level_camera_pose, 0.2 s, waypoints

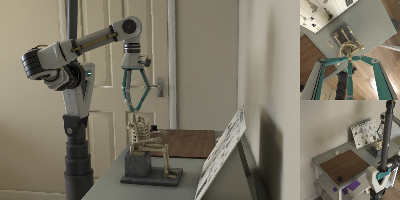R -67 219 1207, -2 100 2, -98 -1 -22, 13, tips 0 -14 198, 12 6 199, -10 6 199. Camera 485, 0 16 99, 100 3 0
R483555552498600502402499478013t500500500i500500500m500500500

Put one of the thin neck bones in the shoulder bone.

R483561552498600502402498479000t500506498i490493496m508496497
